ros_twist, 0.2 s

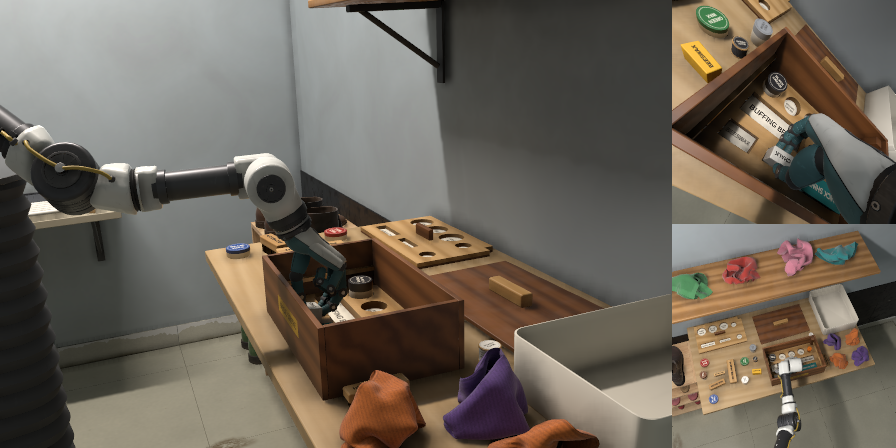R 497 -578 52, -24 0 -97, 95 -20 -23, 18, tips 14 31 124, 23 63 125, 6 63 126, -10 43 56, -22 41 51. Base. Camera 14 -1470 476, 50 82 -27, 85 -53 -6

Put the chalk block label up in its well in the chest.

twist: {linear: {x: -0.003, y: -0.009, z: -0.029}, angular: {x: 0.15, y: -0.08, z: 0.00}}
gripper: {position: 0.003}
thumb: {thumb_x: 0.000, thumb_y: 0.000, thumb_z: 0.000}
index: {index_x: 0.000, index_y: 0.000, index_z: 0.000}
middle: {middle_x: 0.000, middle_y: 0.000, middle_z: 0.000}
ring: {ring_x: 0.000, ring_y: 0.000, ring_z: 0.000}
little: {little_x: 0.000, little_y: 0.000, little_z: 0.000}
cmd_vel: {linear: {x: 0.000, y: 0.000}, angular: {z: 0.00}}
